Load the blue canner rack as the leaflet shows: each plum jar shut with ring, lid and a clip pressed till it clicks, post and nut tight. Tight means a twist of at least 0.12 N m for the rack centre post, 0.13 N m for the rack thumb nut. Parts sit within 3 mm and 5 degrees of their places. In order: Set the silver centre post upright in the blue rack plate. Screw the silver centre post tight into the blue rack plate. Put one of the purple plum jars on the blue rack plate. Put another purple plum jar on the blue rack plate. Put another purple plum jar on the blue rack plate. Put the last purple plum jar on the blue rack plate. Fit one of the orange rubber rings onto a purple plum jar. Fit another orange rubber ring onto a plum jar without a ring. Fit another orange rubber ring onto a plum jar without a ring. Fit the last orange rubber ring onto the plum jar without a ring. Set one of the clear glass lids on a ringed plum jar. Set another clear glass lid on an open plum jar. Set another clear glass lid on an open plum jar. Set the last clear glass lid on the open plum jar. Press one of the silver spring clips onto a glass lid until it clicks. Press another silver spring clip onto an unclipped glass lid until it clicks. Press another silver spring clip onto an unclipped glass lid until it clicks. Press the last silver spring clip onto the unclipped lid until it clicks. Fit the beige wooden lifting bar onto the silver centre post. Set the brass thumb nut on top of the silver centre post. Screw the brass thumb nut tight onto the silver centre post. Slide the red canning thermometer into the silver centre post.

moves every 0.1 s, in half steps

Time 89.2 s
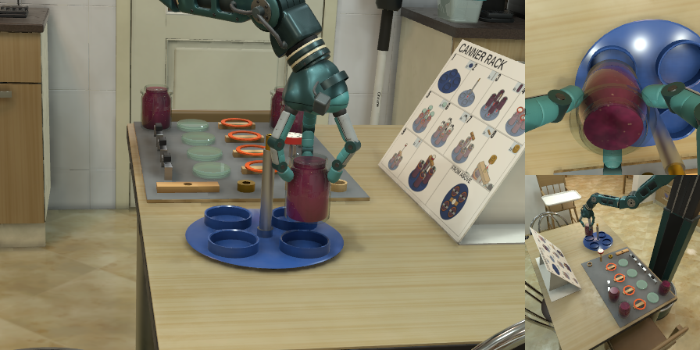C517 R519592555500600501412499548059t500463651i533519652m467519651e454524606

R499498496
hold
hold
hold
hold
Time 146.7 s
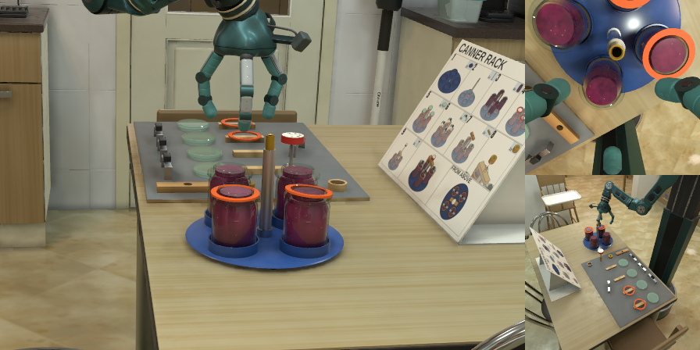C517 R493578577500600499421499439084t500450652i544525652m457525652e437536614

R502532630502468500500
R501532628502468500500
R501532628502468500500
R501532628502468500500
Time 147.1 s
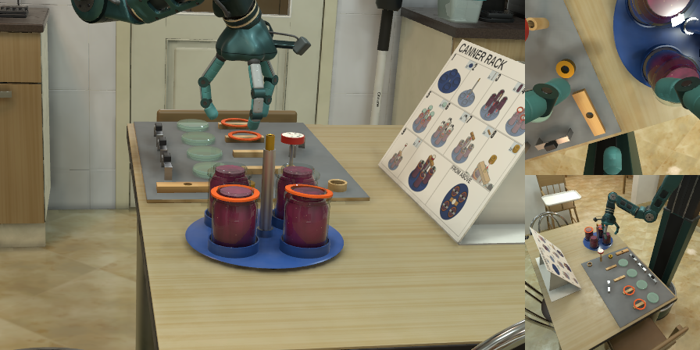C517 R494584605500600499438499422084t500450652i544525652m457525652e430541629

R502532630502468500500
R502532630502468500500
R502532630502468500500
R501532628502468500500
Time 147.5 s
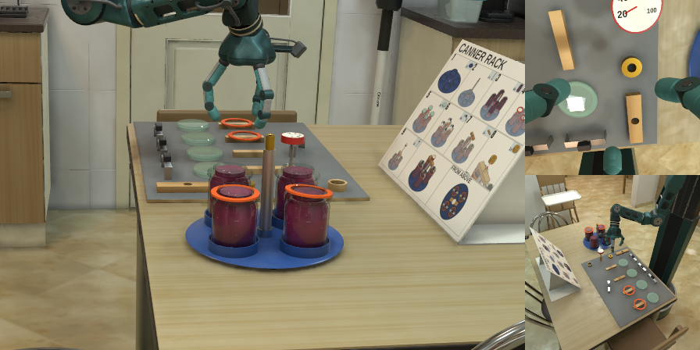C517 R494591633500600499459499409084t500450652i544525652m457525652e425543638

R502532630502468500500
R504530630502468500500
R502532630502468500500
R504532630502468500500
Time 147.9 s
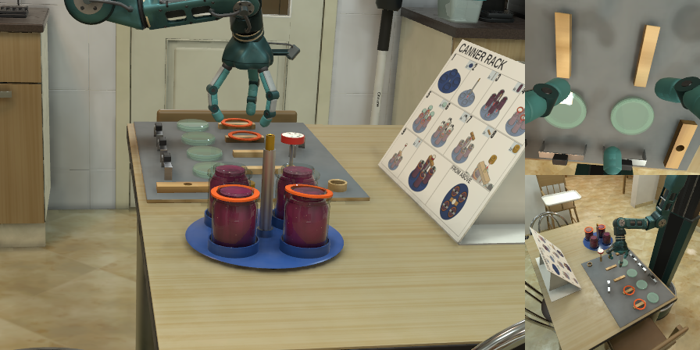C517 R494598661500600499482499402084t500450652i544525652m457525652e425543642

R504530630502468500500
R503530628502470500500
R505530623504470499500
R504526607504474499500
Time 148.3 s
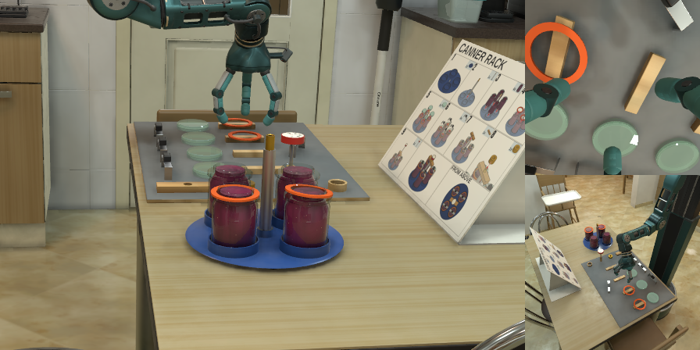C517 R494605688500600499505499400084t500450652i544525652m457525652e433542649

R504520589502478500500
R503512562502484500500
R502508542502490500500
R502504520
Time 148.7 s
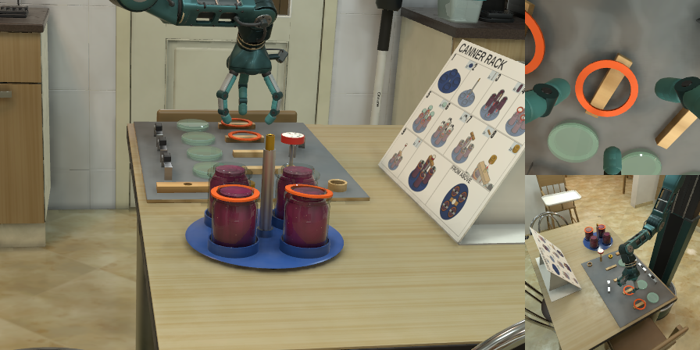C517 R494608702500600499518499402084t500450652i544525652m457525652e440539656

hold
R500498500502500500500
R500500498
hold
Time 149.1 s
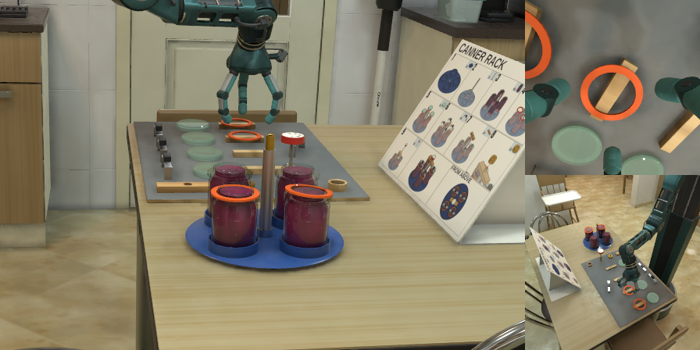C517 R494608703500600500518500402084t500450652i544525652m457525652e440539656

R500504500
R498518500
R498534498
R498538498
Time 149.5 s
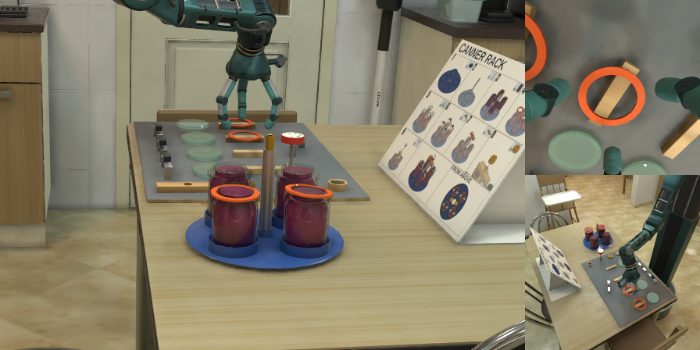C517 R494612703500600500518500402084t500450652i544525652m457525652e441538656

R500534500
R500526500
R500516500
R500508500
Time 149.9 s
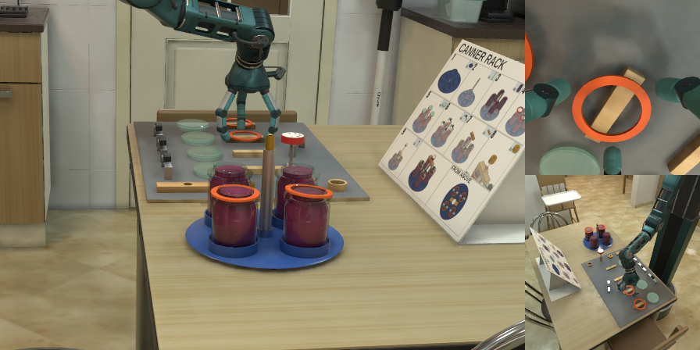C517 R494618703500600500518500402084t500450652i544525652m457525652e442537657

R500506500
hold
hold
hold
Rt500505500i496498500m504498500
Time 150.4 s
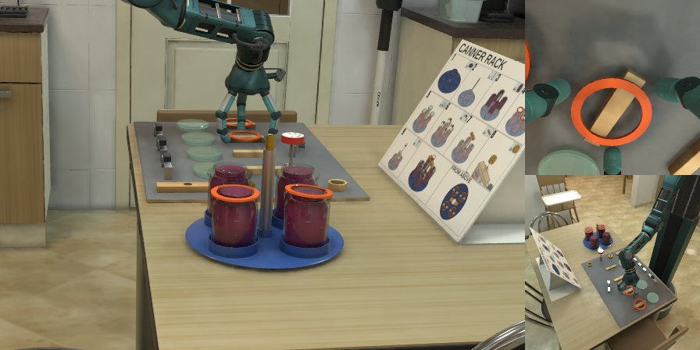C517 R494619703500600500518500402084t500450652i544525652m457525652e443537657

hold
Ri496498500m504498500
Rt500504500i496498500m504498500
Rt500504500i496498500m504498500
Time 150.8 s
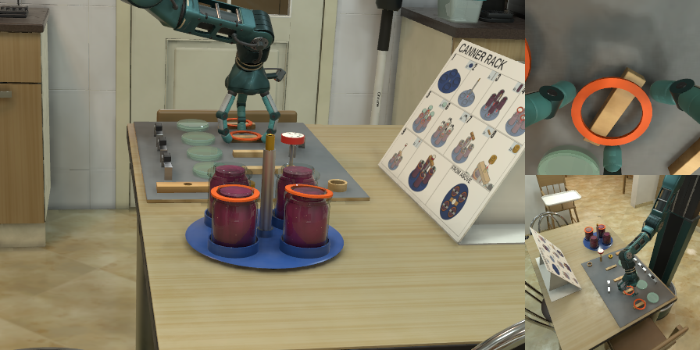C517 R494619703500600500518500402073t500456652i539523652m461522652e443537657

Rt500503500i496498500m504498500
Ri499499500m501499500
Ri497499500m503499500
Rt500505500i494496499m506496499
hold
Rt500505499i494496499m506496499
Rt500505499
hold
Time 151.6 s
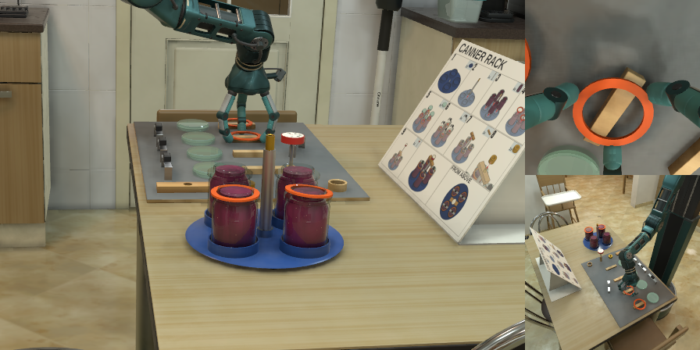C517 R494619703500600500518500402067t500458652i537521652m463521652e443537657

hold
R500492498t500508499i490494498m510494498
R499482492t500512497i485491496m515491496
R494472479500504500500m516491496
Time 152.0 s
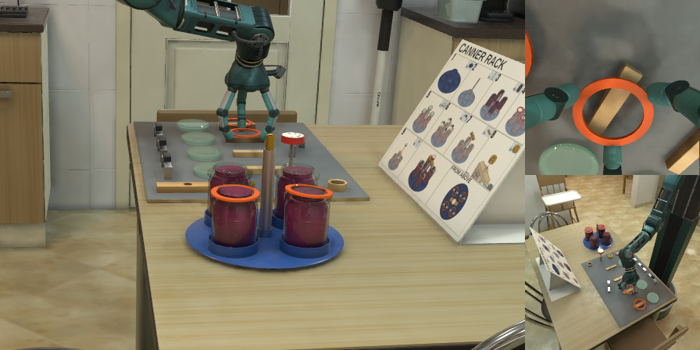C517 R494616702500600500518500402066t500459652i536521652m464521652e441538657

R491466463500510500500t500512497i485491496
R484474434500516500500
R479488406500520500500
R477496384500524502500
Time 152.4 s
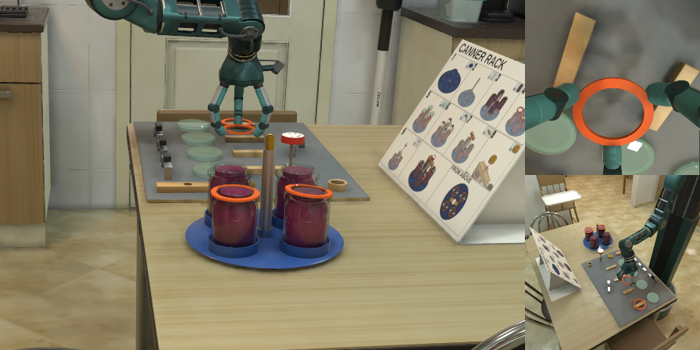C517 R490612686500600501505500400066t500459652i536521652m464521652e431542649

R478500372500528502500
R481500365498530500500
R487500364498530500500
R497498364498530500500
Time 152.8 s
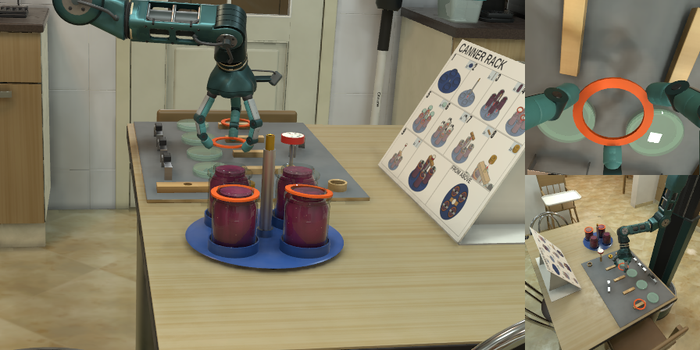C517 R487611657500600502483502401066t500459652i536521652m464521652e419544642

R507496364496532501500
R518488365496532501500
R528480367498530500500
R537466371498530500500
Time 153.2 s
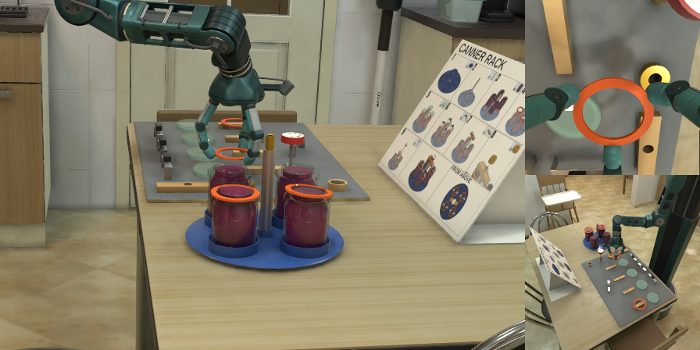C517 R491608629500600501461502408066t500459652i536521652m464521652e422544638

R545452378496530501500
R552444385496528501500
R557442388498526500500
R561448391498526500500
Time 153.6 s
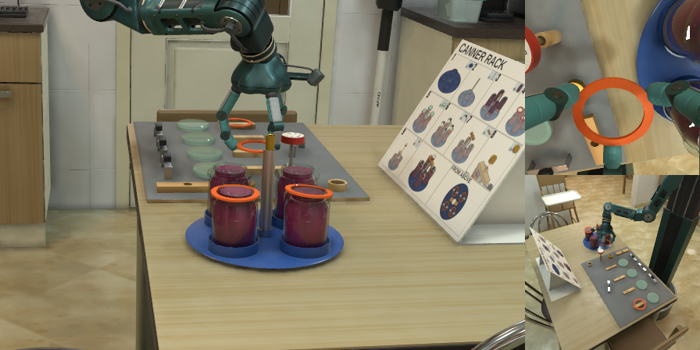C517 R502596604500600501443501418066t500459652i536521652m464521652e435540627

R564456395498526500500
R560474408500524500500
R553492423500520500500
R538504444498516500500
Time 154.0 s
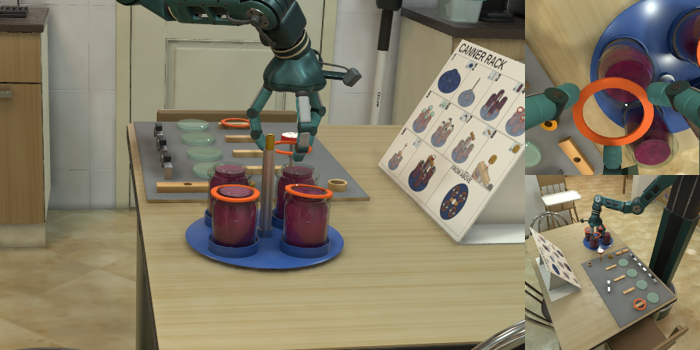C517 R514592585500600501430500429066t500459652i536521652m464521652e449531614

R526504463498510500500
R511502484
R503500495
hold
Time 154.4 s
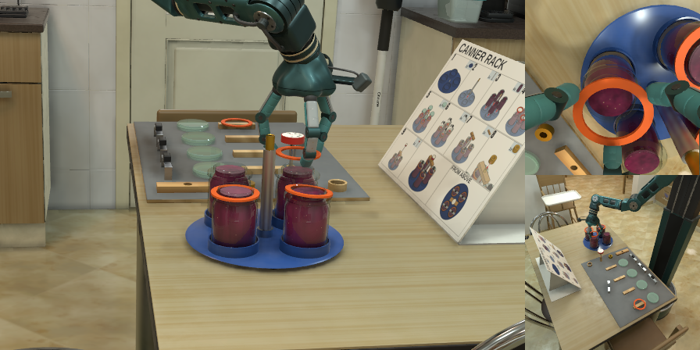C517 R516592582499600500428500431066t500459652i536521652m464521652e453527610

R500500502500500498500
hold
hold
R500516502
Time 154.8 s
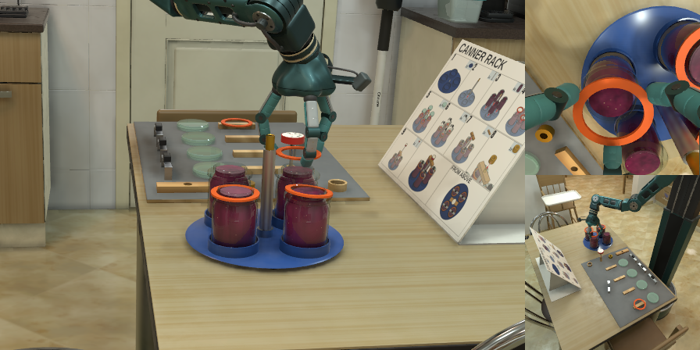C517 R517593582500600500428500431066t500459652i536521652m464521652e452528610

R503530504
R503530504
R502522502498500500500
R500516500
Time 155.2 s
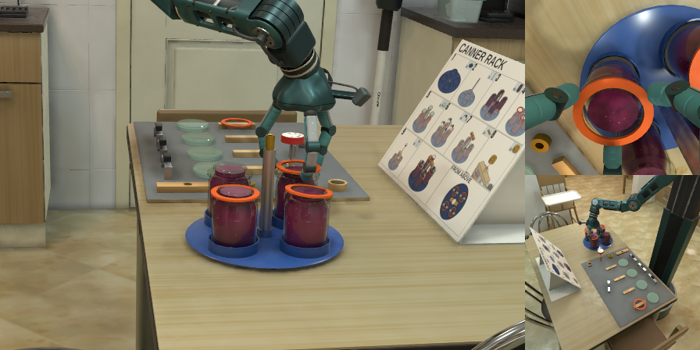C517 R517599582500600500428500431066t500459652i536521652m464521652e453527610

R500512500
R500508500
R500504500t500512497i485490496m515490496
R500504500i486490496m515490496
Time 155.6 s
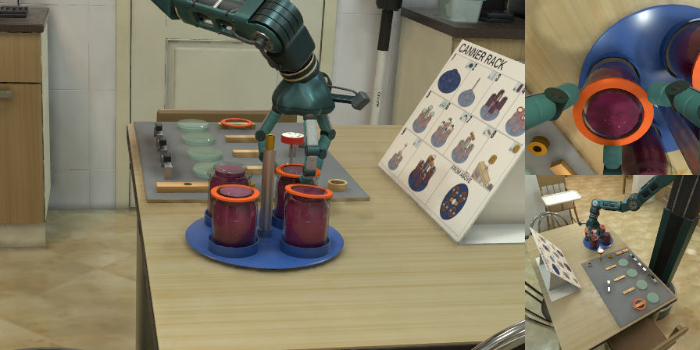C517 R517600582500600500428500431066t500459652i536521652m464521652e454526610

Ri486490496m515490496
Ri486490496m515490496
Ri486490496m515490496
Rt500509498i489492497m511493497
R500502500500502500500t500503499i496497499m504497499
Rt500499500i501500500m499500500
Rt500499500i501501500
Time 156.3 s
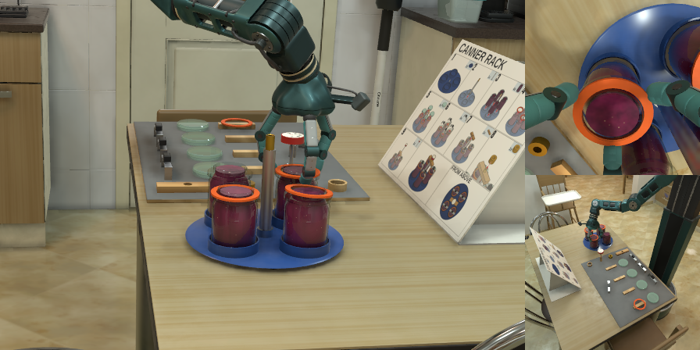C517 R517600582500600500427499431069t500458652i537521652m463521652e454527610

R500496502t500498500i502501500m499501500
R500480502499498494500t500498500i502501500m498501500
R502466502494496491500t500494500i505503500m495503500
R503458508492492487500t500493500i505503500m494503500
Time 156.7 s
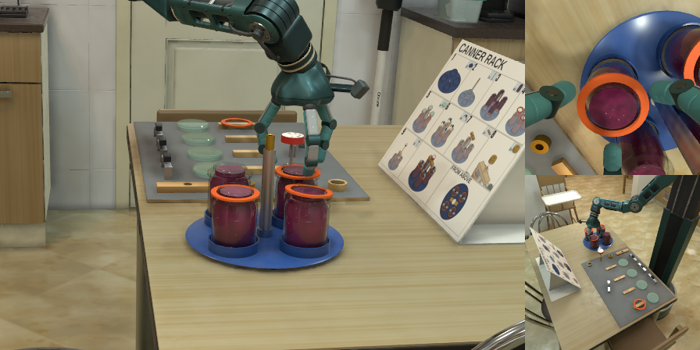C517 R517595582504600497429501430076t500454652i540523652m460523652e451529612

R508458513492484487500t500495500
R518470519492472491500
R525486526493462493500
R533494535493452493500
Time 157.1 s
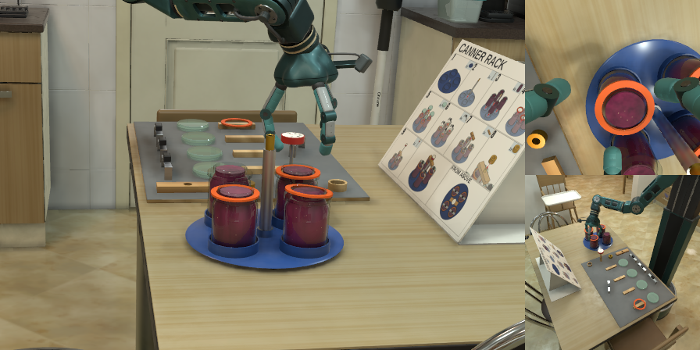C517 R522590587513599493447501415083t500450652i543525652m457525652e450530614

R538498542491444494500
R544500551487434494500
R545504559484426493500
R547506569482418491500
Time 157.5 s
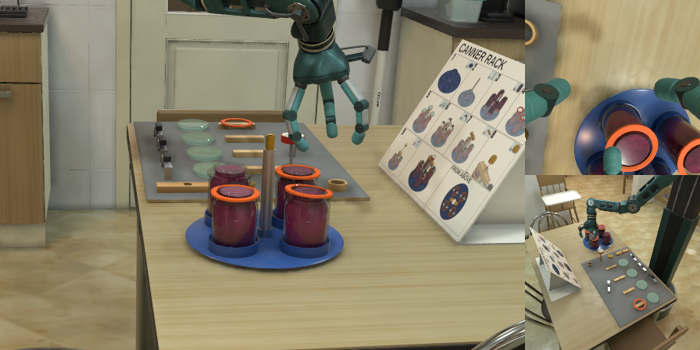C517 R531590599522597492495493400083t500450652i543525652m456525652e458526616

R549510576478412492500
R546510583476410490500
R542510586473410489500
R537512589472412489500
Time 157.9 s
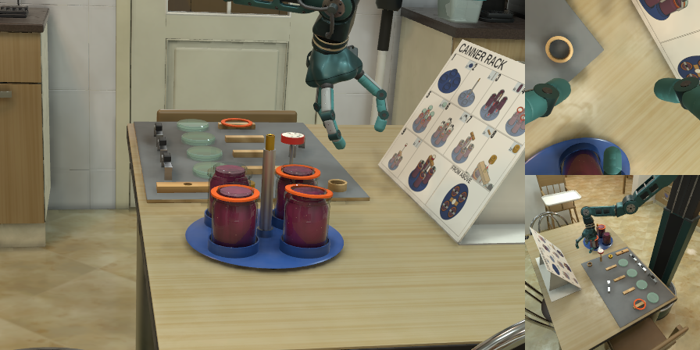C517 R541593616535593493556473422083t500450652i543525652m456525652e468521624

R533510590472412489500
R525510593469412487500
R521510594467414488500
R516512595468414492500
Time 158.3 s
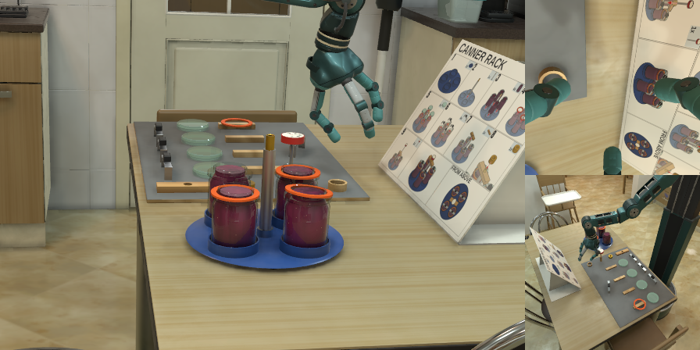C517 R547595637546589498587454480083t500450652i543525652m456525652e471521636

R512510597467414498500
R506510599465414498500
R501510591467420498500
R496508558480450500500
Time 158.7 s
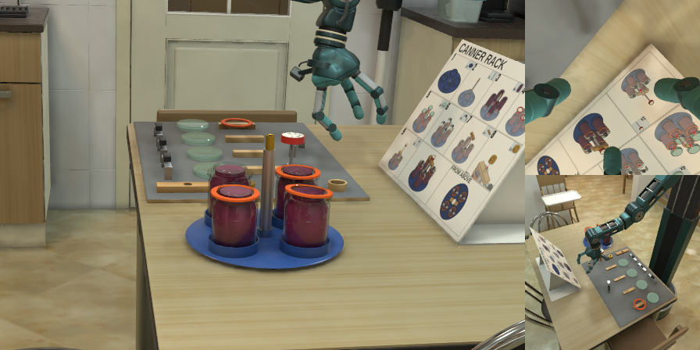C517 R548597657546589505579456543083t500450652i543525652m456525652e473519650

hold
hold
hold
hold
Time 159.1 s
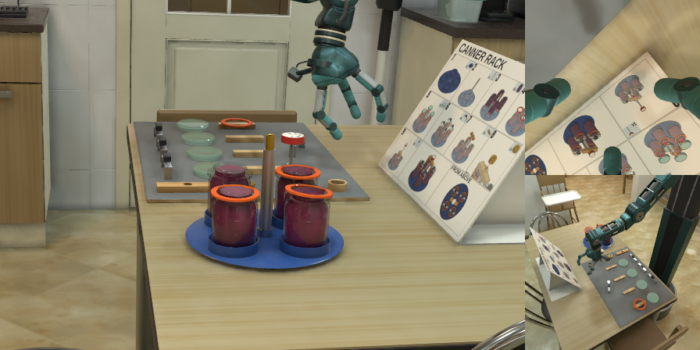C517 R548597657546589505578457545083t500450652i543525652m456525652e473518652

R494504542485464497500
R487508582473428495500
R478512600466414494500
R473510597466414492500
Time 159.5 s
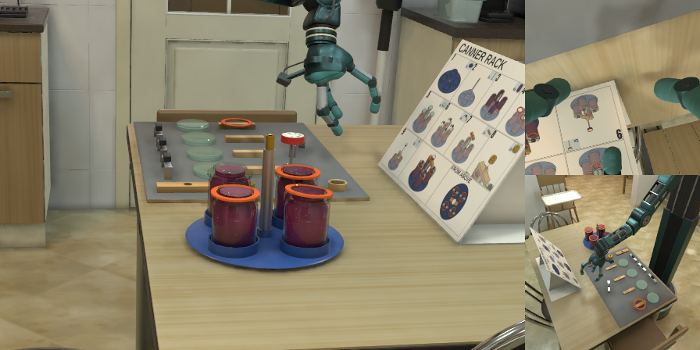C517 R545599674545589511543467584083t500450652i543525652m456525652e468521660

R466512594467414496500
R463510588465414498500
R457510587465412500500
R452512584468412502500
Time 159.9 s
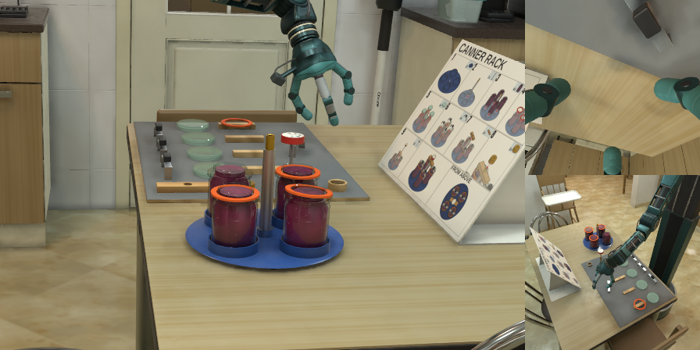C517 R536601693537592515481491598083t500450652i543525652m456525652e459525668

R448510581470412502500
R441510578472412501500
R436510573474410501500
R435510567474410501500
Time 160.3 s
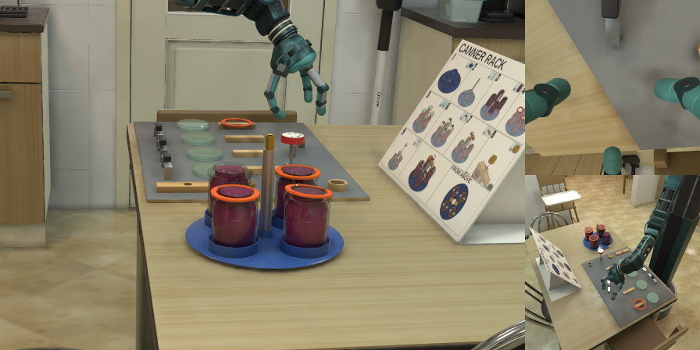C517 R523604709525596515424509565083t500450652i543525652m456525652e448531671

R430512564476408500500
R428512560478408500500
R426510552480412502500
R429510548482414503500
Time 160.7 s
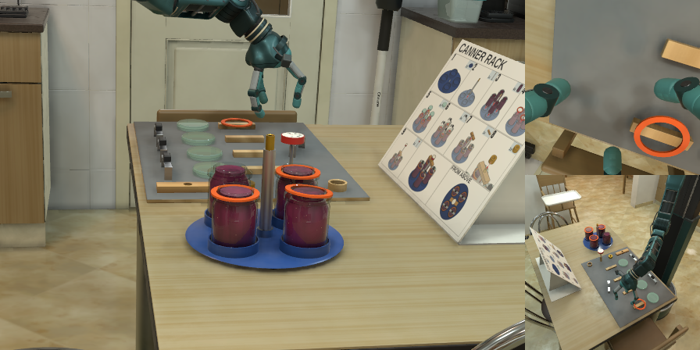C517 R507606722515598512401515501083t500450652i543525652m456525652e438536669

R434508541486420503500
R441508533488430502500
R448508526491440504500
R455506521491448504500
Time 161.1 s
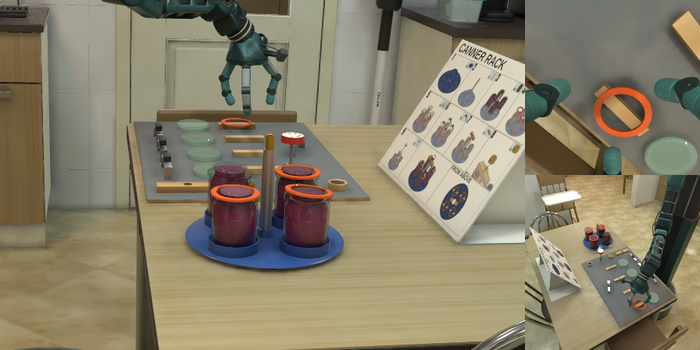C517 R494608729508599508413511452083t500450652i543525652m456525652e433538666

R464504515491458506500
R474504511489468508500
R487502506490482510500
R494502503492492510500
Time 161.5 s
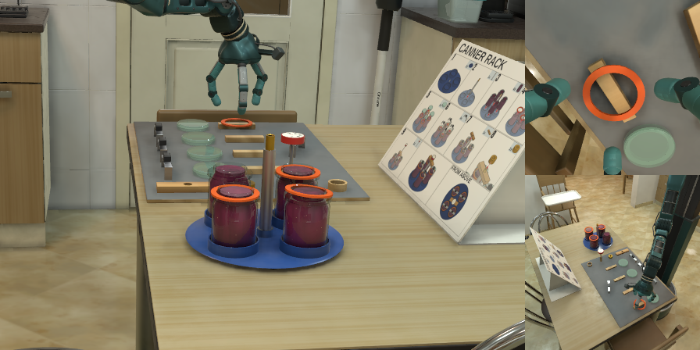C517 R489608731501600502424502435083t500450652i543525652m456525652e434537668

R500500502495498505500
hold
hold
hold
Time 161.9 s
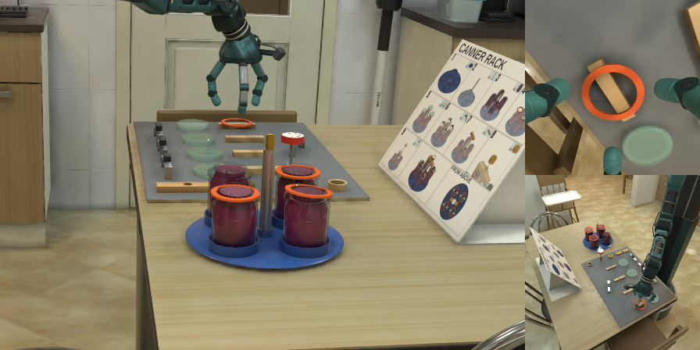C517 R489608731500600500424500435083t500450652i543525652m456525652e435537669

R498518498
R498536498
R498540500
R500532500
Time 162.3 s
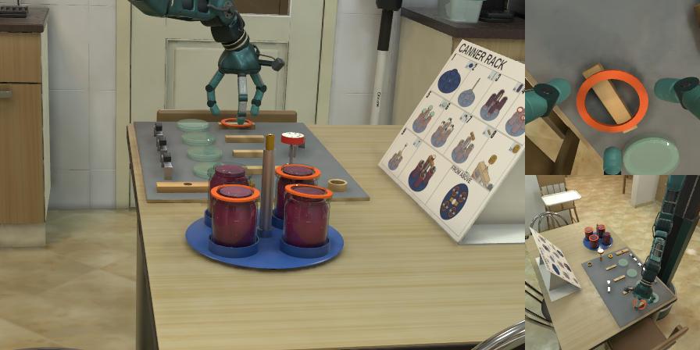C517 R489615731500600500424500435083t500450652i543525652m456525652e436536671

R500524498
R500516500
R500510500
R500506500
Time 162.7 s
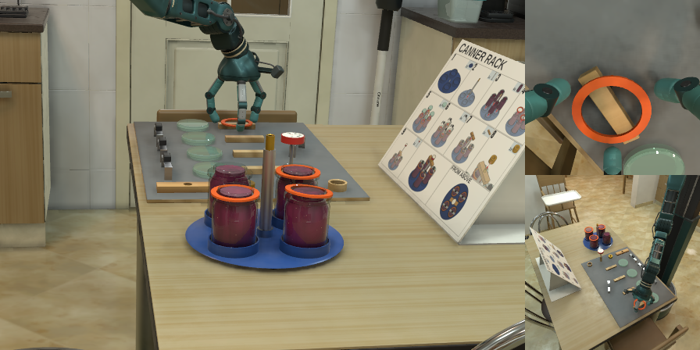C517 R489618731500600500424500435083t500450652i543525652m456525652e437535672

hold
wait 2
Rt500505500i496498500m504497500
hold
Rt500505500i496498500
